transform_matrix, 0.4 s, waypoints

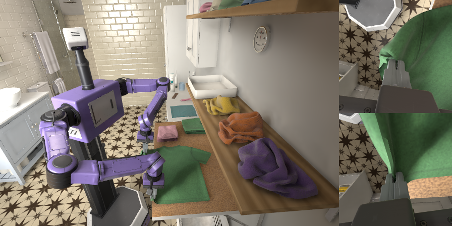R 510 -198 907, -10 -5 -99, 90 43 -11, 4. L 340 40 948, -10 -5 -99, 90 43 -11, 2. Base. Camera 815 -671 1647, -35 81 -47, 93 38 -3
right matrix: -0.430 0.897 -0.103 0.510 0.903 0.428 -0.046 -0.198 0.003 -0.113 -0.994 0.907; gripper: 0.004
left matrix: -0.431 0.897 -0.101 0.340 0.902 0.428 -0.048 0.040 0.001 -0.112 -0.994 0.948; gripper: 0.002
base: 0.000 0.000 0.000

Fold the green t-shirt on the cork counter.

right matrix: -0.431 0.887 -0.164 0.523 0.902 0.424 -0.079 -0.190 -0.001 -0.182 -0.983 0.910; gripper: 0.005
left matrix: -0.430 0.896 -0.112 0.386 0.903 0.427 -0.052 0.061 0.001 -0.124 -0.992 0.963; gripper: 0.004
